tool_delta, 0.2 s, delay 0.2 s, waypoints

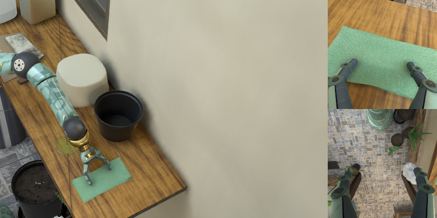R -469 920 648, 0 100 0, 83 0 55, 83, tips 0 -50 96, 0 49 97. L -24 1142 699, 52 71 -47, -67 0 -74, 69, tips 0 40 96, 0 -40 97. Camera 1156, 12 74 66, 99 -16 0

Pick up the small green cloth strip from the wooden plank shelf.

R500500500500500500500 L493500506500500500499t500500500i500500500
